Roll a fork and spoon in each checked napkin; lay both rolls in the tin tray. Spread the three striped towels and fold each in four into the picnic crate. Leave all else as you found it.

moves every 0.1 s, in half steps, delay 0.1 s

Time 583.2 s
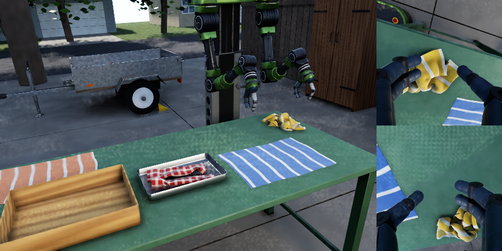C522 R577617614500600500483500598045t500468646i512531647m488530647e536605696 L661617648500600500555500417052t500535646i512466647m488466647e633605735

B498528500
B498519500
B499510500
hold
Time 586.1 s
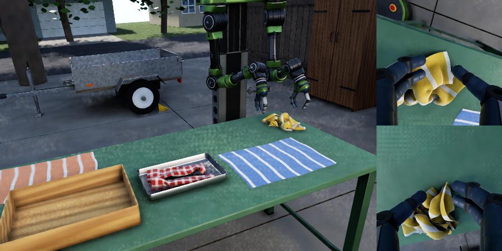C522 R598633642504600502485499599036t500473645i512526647m488526647e538607719 L654633647500600500560500420037t500528645i512473646m488473646e641605743

R528546518507530489500 L477558489503458501500t500497500i500503500m500503500
R527546516507530491500t500503501i500496501m500496501 L480560492503462503500t500499501
R522542514506526492500t500501500i500499500m500499500 L483558493504468505500t500498500i500501500m500501500
R513536508t500505499i500496499m500496499 L490548495501480504500t500495498i500504499m500504499
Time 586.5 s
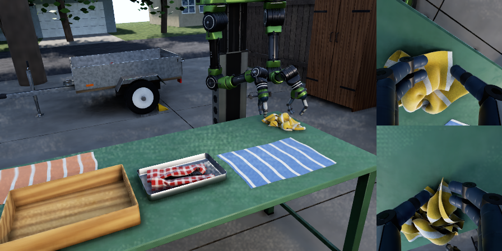C522 R602641645510599504501496600026t500478645i512521647m488521647e538607720 L650642645499600501576502436032t500524645i512476646m488476646e640605740

R506530506t500502499i500498499m500498499 L494538500t500499500i500501500m500501500
R503524503t500505499i500495499m500496499 L498528501500496500500t500496500i500503500m500502500
R501520502t500499501i500500501m500500501 L499522503t500503501i500499501m500499501
R501518502i500501501 L499520503
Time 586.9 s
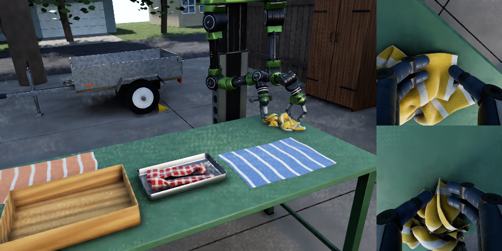C522 R604647646513599505508494600019t500482644i512518646m488518646e538607720 L649649645497600502582503443027t500522645i512478646m488477646e639604739

R501518502 L499518503
R501516502i500501500 L499516503
R501512502 L501514502
R499508503 L500510500
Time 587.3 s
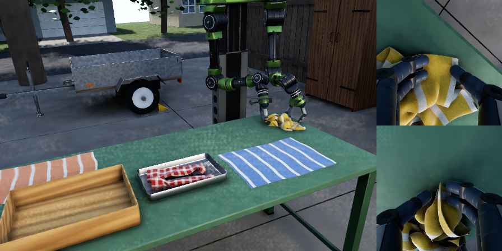C522 R604650646513599505508494600021t500480646i512519647m488519647e537607720 L648653645497600502582503443030t500524645i512477647m488477647e639604740

R499506503
L499506503
R500504500 L499506503t500501501
hold
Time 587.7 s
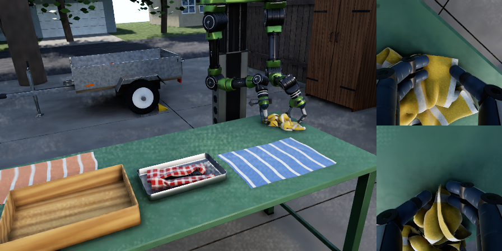C522 R604651646513599505507494600021t500480646i512519647m488519647e537607720 L649654644498600501582503443029t500523645i512477647m488477647e639604740

R500500500
hold
Lt500502501
hold
Lt500502502
Rt500501500i500499500m500499500 Lt500499500i500502499m500502499
Lt500493498i500507498m500507498
Lt500488496i500511497m500511497
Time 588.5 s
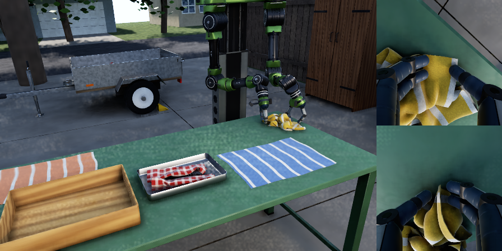C522 R604652646513599505508494600021t500481646i512519647m488519647e537607720 L649654644498600501582502443028t500523645i512478646m488478646e639604740

Ri500499500 Lt500488496
Rt500502499i500498499m500498499 Lt500491497i500508498m500507498
Rt500506498i500495498m500495498 L499500503501500502500t500496499
Rt500502500i500499500m500498500 Lt500497500i500504500m500504500
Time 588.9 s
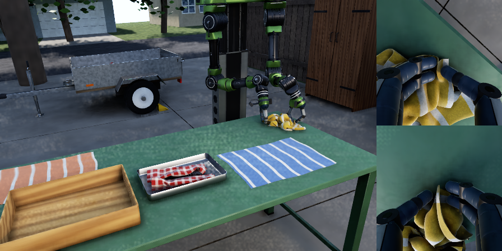C522 R604652646513599505508494600018t500482645i512517646m488517646e537607720 L648654645497600502582503443004t500510641i512489643m488488643e639605740

Rt500505498i500496499m500496499 Lt500499501
Rt500498501i500502501m500502501 Lt500497500i500503500m500504500
Rt500504499i500497499m500497499 Lt500497500i500503500
Rt500508497i500494498m500494498 L501500502501500502500t500496499i500504499m500504499
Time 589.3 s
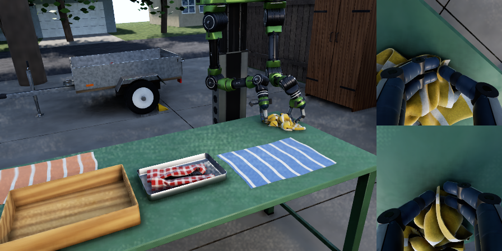C522 R604652646513599505508494600013t500485644i512515646m488515646e537607720 L648654645497600502582504443000t500508641i512492644m488491644e639604740

Rt500512495i500491497m500490497 Lt500496499
Lt500495498i500505499m500504499
Rt500506498i500495498m500494498 Lm500504499
Ri500496499
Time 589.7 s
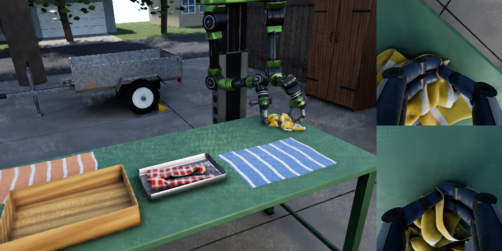C522 R604652646513599505508494600000t500495641i512508644m488508644e537607720 L648654645496600502582505443000t500507642i512493644m488493644e640604739

Ri500496499 L501500502501500502500t500495498m500505499
Rm500495498
Rt500505499i500496499 L501500502503500501500t500494498i500505498
L501500502503500501500
Rt500505498i500495498 Lm500505498
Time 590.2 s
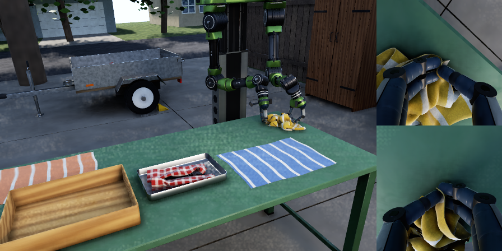C522 R604652646513599505508494600000t500495642i512507644m488508644e537607720 L649654645495600503582506443000t500507642i512493644m488493644e640604739

Rt500506497m500494498 Li500506498
Rm500493498
hold
Lt500493497
hold
Ri500494499
hold
Ri500494498
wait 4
L499498503
R501496502 L499496503
R501492502 L498490501
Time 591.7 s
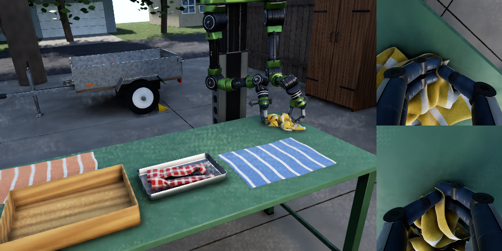C522 R604652646513599505508494600000t500495642i512506645m488507645e537607720 L649654645495600504582507443000t500506642i512493644m488493644e640604739

R501488502 L500486500
R498484501 L500480500
R498480501 L501478502
R498476501 L499474504497500499500
